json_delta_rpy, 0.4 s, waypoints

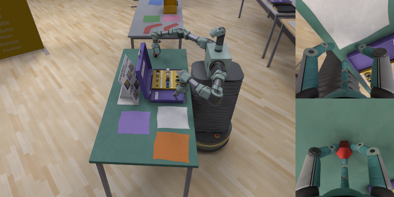R 591 -493 35, 0 1 -100, -51 86 1, 35, tips 0 -26 147, 22 13 146, -22 12 147. L 344 391 131, 0 0 -100, 100 -1 0, 59, tips 0 37 147, 33 -19 146, -33 -19 146. Base. Camera 485 1786 1354, 7 -75 -66, -100 -7 -4

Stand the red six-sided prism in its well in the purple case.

{"right": {"position": {"x": -0.1, "y": 0.4, "z": 0.0}, "grip": 0.12, "thumb": {"thumb_x": 0.0, "thumb_y": 11.9, "thumb_z": -4.1}, "index": {"index_x": -14.2, "index_y": -7.9, "index_z": -5.6}, "middle": {"middle_x": 15.7, "middle_y": -8.5, "middle_z": -6.9}}, "left": {"position": {"x": 0.0, "y": 0.1, "z": 0.0}, "rotation": {"roll": -0.1, "pitch": 0.0, "yaw": 0.0}, "thumb": {"thumb_x": 0.0, "thumb_y": 0.3, "thumb_z": 0.1}, "index": {"index_x": 0.3, "index_y": -0.2, "index_z": 0.1}, "middle": {"middle_x": -0.3, "middle_y": -0.2, "middle_z": 0.1}}, "base": {"forward": 0.1, "left": -0.1, "turn_left": 0.0}}
